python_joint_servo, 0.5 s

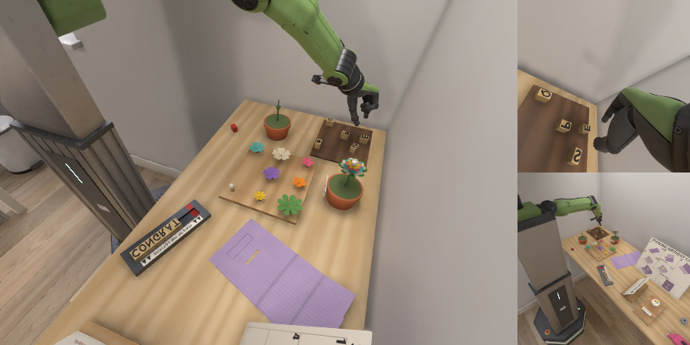R joints -54 86 58 0 98, 274 -783 114, -8 -31 -95, 88 -47 8, 19, tips 14 23 124, 15 71 125, 7 44 74, -10 40 66. Torso joints 778. Base. Camera -437 -713 565, 63 24 -74, 36 -93 -1
arm.servo_j([-0.941, 1.501, 1.005, 0.004, 1.707])
arm.gripper.move(0.019)
arm.move_thumb(0.014, 0.023, 0.124)
arm.move_index(0.015, 0.071, 0.125)
arm.move_middle(0.007, 0.044, 0.074)
arm.move_ring(-0.010, 0.040, 0.066)
torso.move(0.778)
base.move(0.000, 0.000, 0.000)

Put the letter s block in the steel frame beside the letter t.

arm.servo_j([-1.074, 1.567, 0.865, 0.297, 1.662])
arm.gripper.move(0.018)
arm.move_thumb(0.015, 0.023, 0.124)
arm.move_index(0.015, 0.070, 0.125)
arm.move_middle(0.006, 0.043, 0.074)
